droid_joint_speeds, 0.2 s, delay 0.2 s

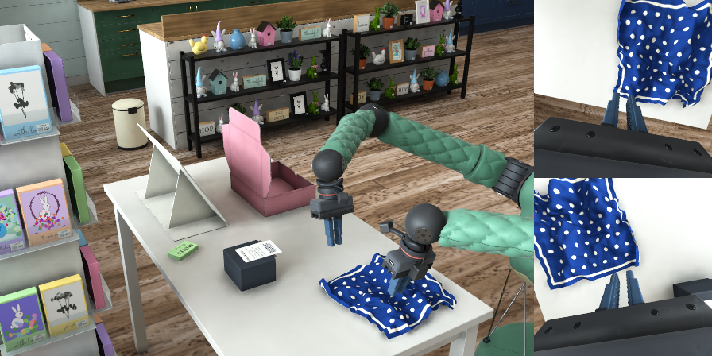R joints 117 30 -105 80 -58 80 -49, 887 -80 130, 4 27 -96, 99 9 7, 14. L joints 125 38 -114 87 -56 75 -44, 864 174 129, 9 -26 -96, -99 -8 -7, 14. Torso joints 329. Base. Camera 1584 1092 954, -36 -83 -42, -91 40 -2

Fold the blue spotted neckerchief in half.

[-0.16, -0.34, 0.06, -0.74, 0.09, 0.30, -0.33, 0.88, -0.20, -0.24, 0.08, -0.61, 0.11, 0.23, -0.24, 0.88, 0.000, 0.000, 0.000, 0.00]
